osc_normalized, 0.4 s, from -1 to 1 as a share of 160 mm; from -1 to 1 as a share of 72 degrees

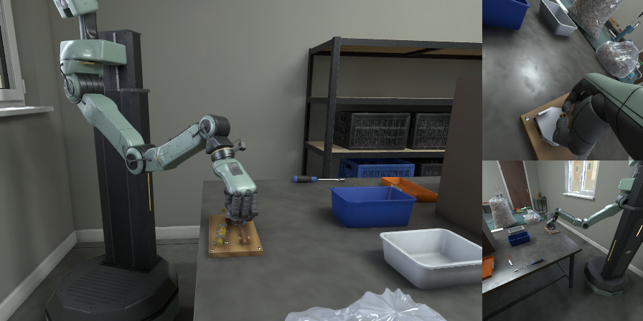R 330 701 30, -5 -9 -99, 61 79 -10, 4, tips 22 39 129, 24 73 130, 8 52 87, -13 49 77. Base. Camera 1058 903 361, -94 -26 -22, -26 96 1

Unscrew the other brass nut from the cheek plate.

[-0.006, -0.012, 0.006, -0.018, -0.049, -0.457, 0.93, 0.000, 0.000, 0.000, 0.000, 0.000, 0.000, -0.006, 0.000, 0.009, 0.000, 0.000, 0.006, 0.000, 0.000, 0.000]
